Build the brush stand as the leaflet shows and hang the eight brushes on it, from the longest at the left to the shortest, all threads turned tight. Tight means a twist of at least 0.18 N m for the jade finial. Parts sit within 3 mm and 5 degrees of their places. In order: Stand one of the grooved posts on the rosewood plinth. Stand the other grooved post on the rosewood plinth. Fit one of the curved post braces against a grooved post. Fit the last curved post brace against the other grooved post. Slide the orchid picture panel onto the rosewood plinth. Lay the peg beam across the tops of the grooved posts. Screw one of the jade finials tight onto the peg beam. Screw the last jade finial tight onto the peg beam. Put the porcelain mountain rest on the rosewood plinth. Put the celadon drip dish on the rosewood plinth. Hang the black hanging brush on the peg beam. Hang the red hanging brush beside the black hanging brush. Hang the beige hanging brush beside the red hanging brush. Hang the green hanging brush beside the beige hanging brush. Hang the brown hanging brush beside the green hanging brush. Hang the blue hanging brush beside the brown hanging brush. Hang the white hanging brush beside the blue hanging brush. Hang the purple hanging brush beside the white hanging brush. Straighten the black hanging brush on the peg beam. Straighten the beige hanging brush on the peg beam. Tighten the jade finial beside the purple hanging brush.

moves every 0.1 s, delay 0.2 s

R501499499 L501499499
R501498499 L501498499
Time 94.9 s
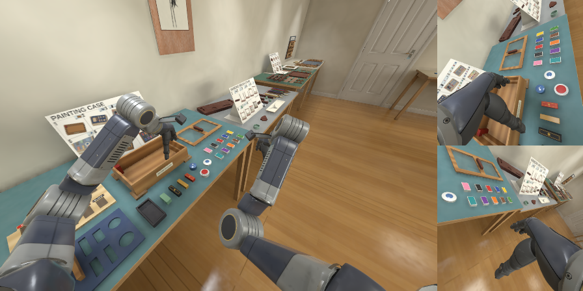C539 R548608364500600500501500600096t515488623i521606624m504606625r487607622l472604602e517607293 L454595367500600500499500400096t515512623i521394624m504394625r487393622l472396602e405589300 E500538

R501494499e500494500 L501493499e501494500
R501487499e500487500 L501487499e500488500
R500481499e500482500 L501482498e500482500
R500477498e501479501 L501477498e501479501
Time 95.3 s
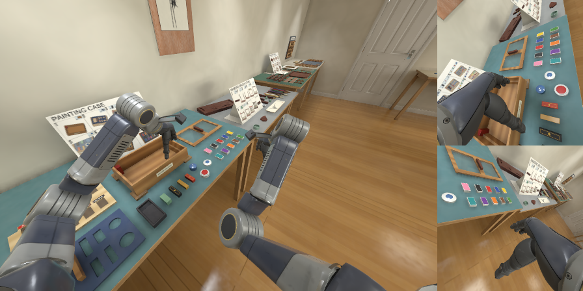C539 R548608364500600500501500600096t515488623i521606624m504606625r487607622l472604602e517608293 L454595367500600500499500400096t515512623i521394624m504394625r487393622l472396602e405589300 E500538

R501473499e501476503 L501472499e501476502
R501476499e500477502 L501475499e501477502
R501480499e500480501 L500479499e501480501
R501480499e501481501 L500480499e501481501
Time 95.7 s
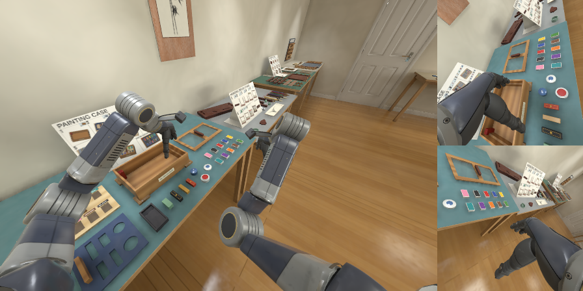C539 R548606364500600500501500600096t515488623i521606624m504606625r487607622l472604602e516606294 L454593367500600500499500400096t515512623i521394624m504394625r487393622l472396602e405587300 E500538

R501480499e501481500 L501481499e501481500
R500480499e500480499 L501480499e500480500
R501480499e500479500 L501479499e500480500
R501479499e500479501 L501478499e501480501
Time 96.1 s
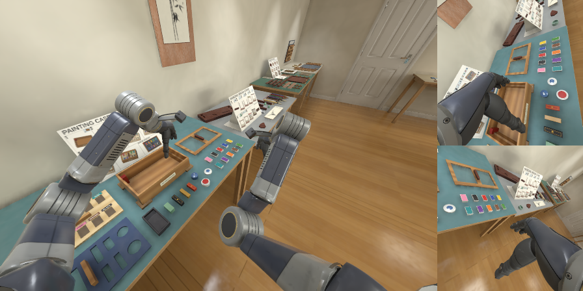C539 R548606364500600500501500600096t515488623i521606624m504606625r487607622l472604602e517606293 L454594367500600500499500400096t515512623i521394624m504394625r487393622l472396602e405588300 E500538

R501479499e501480501 L501479499e501480501
R501480499e501480500 L500480499e500480500
R501480499e500479500 L500479499e500480500
R500480498e500480500 L501479498e501480500
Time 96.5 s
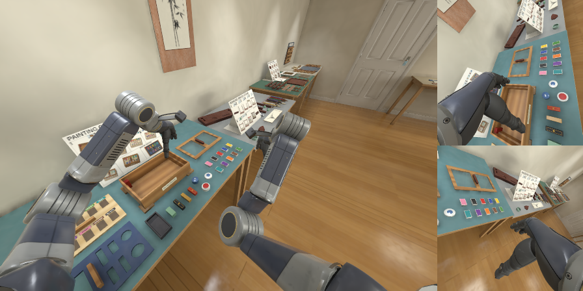C539 R548606364500600500501500600096t515488623i521606624m504606625r487607622l472604602e517606294 L454593367500600500499500400096t515512623i521394624m504394625r487393622l472396602e405588300 E500538

R500479498e501480500 L501479498e501480500
R501479499e501479500 L501479499e500479500
R501482499e500480499 L501482499e500481499
R501487499e500485498 L501487499e500485499
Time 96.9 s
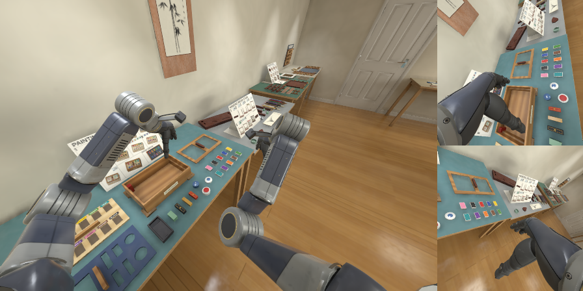C539 R548606364500600500501500600096t515488623i521606624m504606625r487607622l472604602e517606293 L454594367500600500499500400096t515512623i521394624m504394625r487393622l472396602e405588300 E500538

R501492499e501492499 L501492499
hold
R501499499
hold
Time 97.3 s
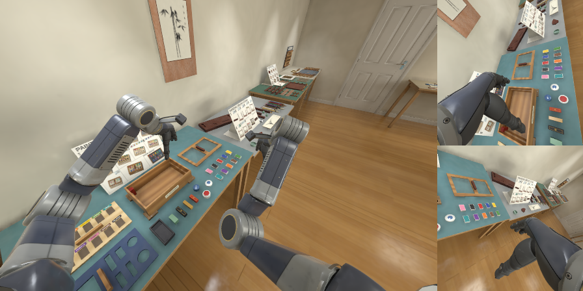C539 R548608364500600500501500600096t515488623i521606624m504606625r487607622l472604602e517607293 L454595367500600500499500400096t515512623i521394624m504394625r487393622l472396602e405589300 E500538

hold
L501499498
B502498501
B504494502
B507489504
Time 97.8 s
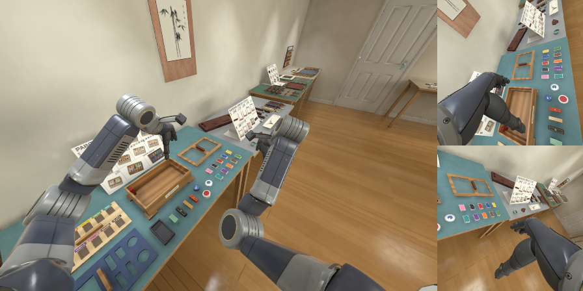C539 R548608364500600500501500600096t515488623i521606624m504606625r487607622l472604602e517607293 L454595367500600500499500400096t515512623i521394624m504394625r487393622l472396602e405589299 E500538

B510485505
B514481507
B517477509
B519472510
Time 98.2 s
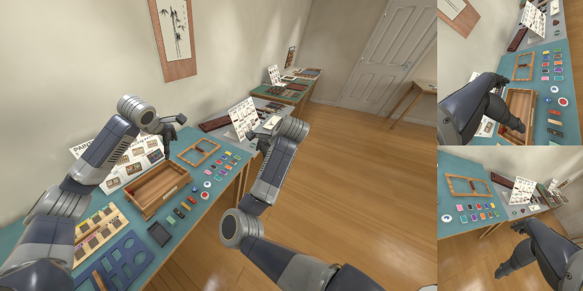C539 R548608365500600500501500600096t515488623i521606624m504606625r487607622l472604602e516607292 L455595368500600500499500400096t515512623i521394624m504394625r487393622l472396602e405589299 E500538

B522469511
B525465513
B527462514
B529459515
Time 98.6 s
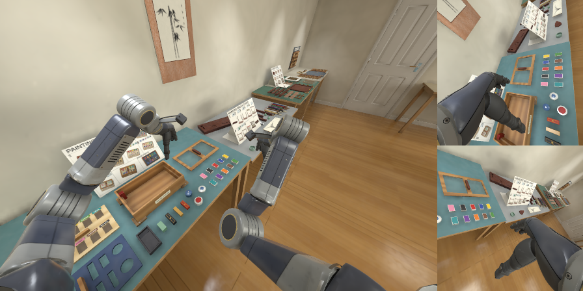C539 R548608365500600500501500600096t515488623i521606624m504606625r487607622l472604602e517607293 L455595368500600500499500400096t515512623i521394624m504394625r487393622l472396602e405589300 E500538

B532456516
B534452518
B535450519
B537448519
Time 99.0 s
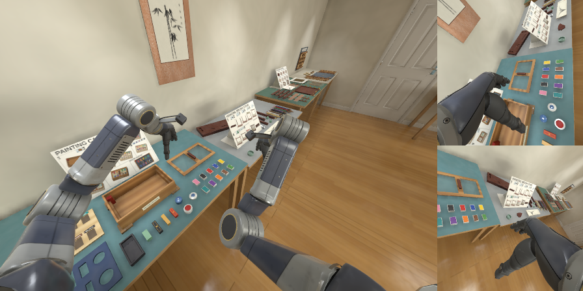C539 R548608365500600500501500600096t515488623i521606624m504606625r487607622l472604602e515607291 L455595368500600500499500400096t515512623i521394624m504394625r487393622l472396602e403589299 E500538

B539446520
B540444521
B541443521
B542442521
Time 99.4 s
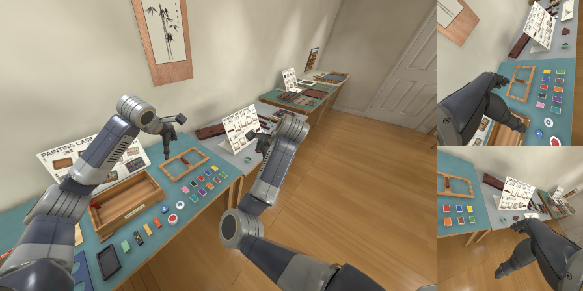C539 R548608365500600500501500600096t515488623i521606624m504606625r487607622l472604602e514607291 L454595368500600500499500400096t515512623i521394624m504394625r487393622l472396602e403589298 E500538

B543441522
B543440522
B543440522
B543441522
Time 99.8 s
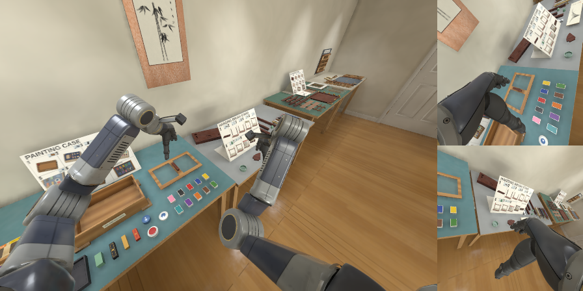C539 R548608364500600500501500600096t515488623i521606624m504606625r487607622l472604602e517607293 L454595367500600500499500400096t515512623i521394624m504394625r487393622l472396602e405589300 E500538

B543441522
B542441522
B541443521
B540444521
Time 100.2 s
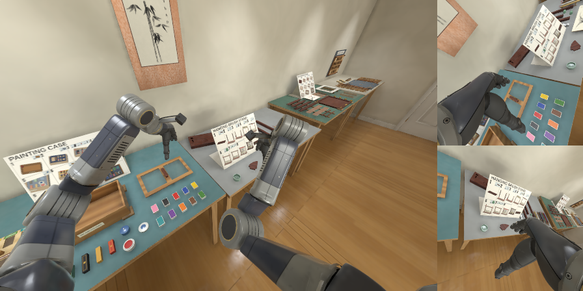C539 R548608364500600500501500600096t515488623i521606624m504606625r487607622l472604602e514607290 L454595367500600500499500400096t515512623i521394624m504394625r487393622l472396602e402589298 E500538

B539446520
B538447519
B536450518
B534452518
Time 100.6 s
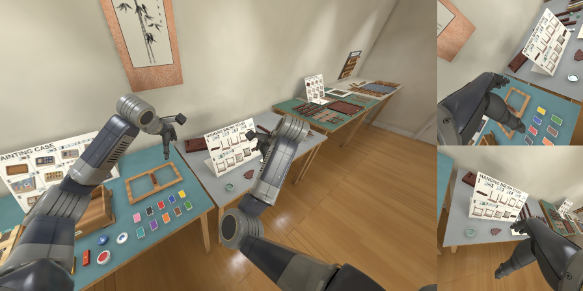C539 R548608364500600500501500600096t515488623i521606624m504606625r487607622l472604602e514607291 L454595367500600500499500400096t515512623i521394624m504394625r487393622l472396602e402589298 E500538

B532455517
B530458516
B527462514
B525465513
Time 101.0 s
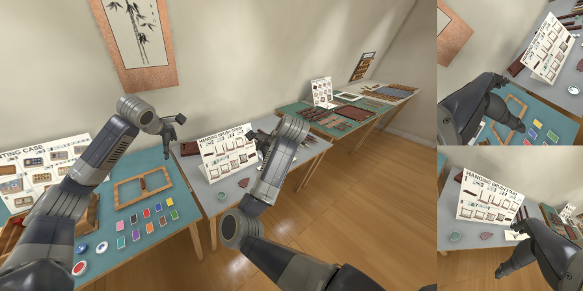C539 R548608364500600500501500600096t515488623i521606624m504606625r487607622l472604602e516607292 L454595367500600500499500400096t515512623i521394624m504394625r487393622l472396602e404589299 E500538

B522468512
B520472510
B517476508
B514480507
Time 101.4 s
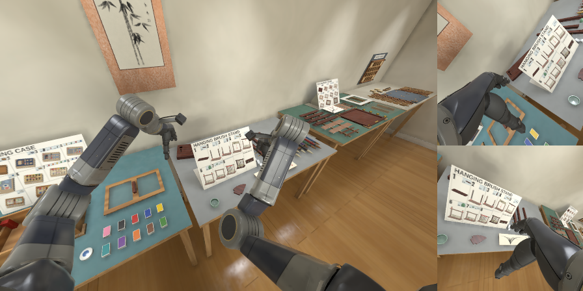C539 R548608364500600500501500600096t515488623i521606624m504606625r487607622l472604602e516607292 L454595367500600500499500400096t515512623i521394624m504394625r487393622l472396602e404589299 E500538

B511484506
B508489505
B505493503
hold
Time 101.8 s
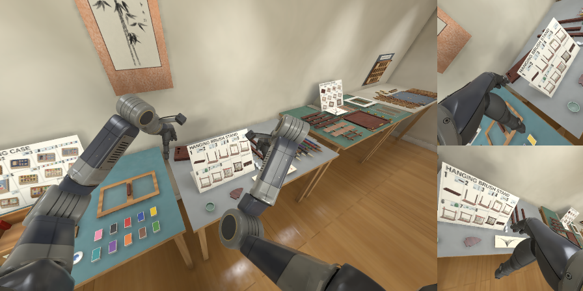C539 R548608364500600500501500600096t515488623i521606624m504606625r487607622l472604602e516607292 L454595367500600500499500400096t515512623i521394624m504394625r487393622l472396602e404589299 E500538

B502498501
B504495502
B507489504
B510485505
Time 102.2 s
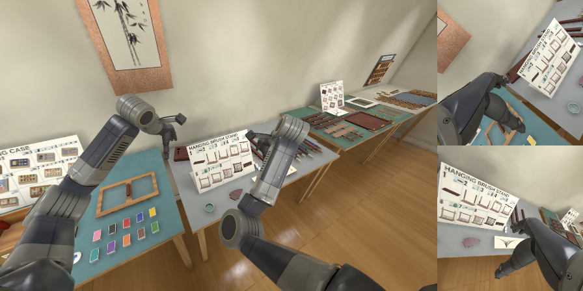C539 R548607364500600500501500600096t515488623i521606624m504606625r487607622l472604602e517607293 L455595367500600500499500400096t515512623i521394624m504394625r487393622l472396602e406589300 E500538

B514481507
B517477508
B519472510
B522469512
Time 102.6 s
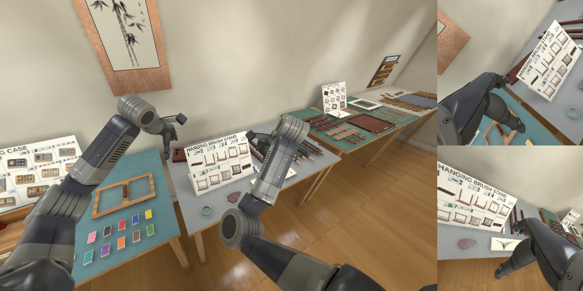C539 R548608365500600500501500600096t515488623i521606624m504606625r487607622l472604602e516607292 L455595368500600500499500400096t515512623i521394624m504394625r487393622l472396602e404589299 E500538

B524466513
B527462514
B530459515
B532456517
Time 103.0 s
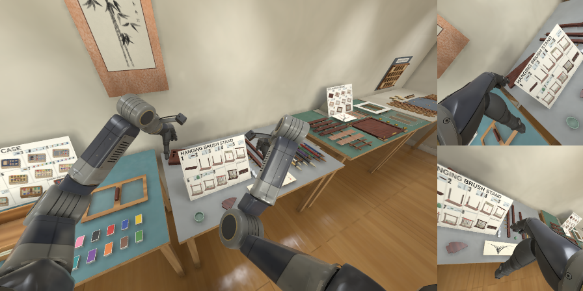C539 R548608365500600500501500600096t515488623i521606624m504606625r487607622l472604602e517607293 L455595368500600500499500400096t515512623i521394624m504394625r487393622l472396602e406589300 E500538

B534453518
B536450518
B537448519
B538447520
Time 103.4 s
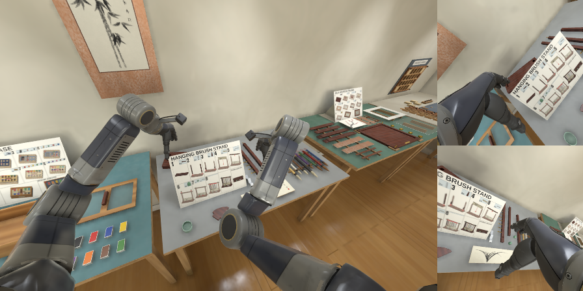C539 R548608365500600500501500600096t515488623i521606624m504606625r487607622l472604602e515607291 L455595368500600500499500400096t515512623i521394624m504394625r487393622l472396602e403589298 E500538

B540445521
B542443521
B543442522
B543441522
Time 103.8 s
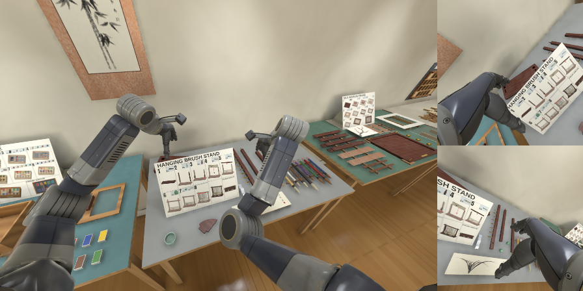C539 R548608365500600500501500600096t515488623i521606624m504606625r487607622l472604602e514607291 L454595368500600500499500400096t515512623i521394624m504394625r487393622l472396602e403589298 E500538

B543440522
B543440522
B543441523
B543441522
